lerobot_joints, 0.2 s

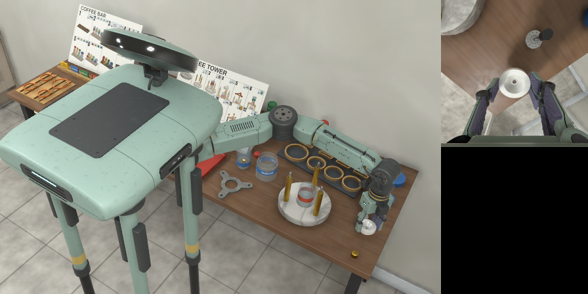R joints 35 98 97 65 -100 -87 31, 478 -596 64, 0 -1 -100, 77 -64 1, 56. Torso joints 606. Base. Camera -608 -697 1253, 63 40 -66, 55 -83 2
{"j1.pos": 34.8, "j2.pos": 98.1, "j3.pos": 97.0, "j4.pos": 64.8, "j5.pos": -100.2, "j6.pos": -86.7, "j7.pos": 31.2, "grip.pos": 47, "t1.pos": 605.7, "forward.pos": 0.0, "left.pos": 0.0, "turn_left.pos": 0.0}

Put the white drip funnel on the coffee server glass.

{"j1.pos": 32.5, "j2.pos": 100.1, "j3.pos": 94.7, "j4.pos": 66.4, "j5.pos": -101.4, "j6.pos": -89.5, "j7.pos": 31.6, "grip.pos": 42, "t1.pos": 605.8, "forward.pos": 0.0, "left.pos": 0.0, "turn_left.pos": 0.0}
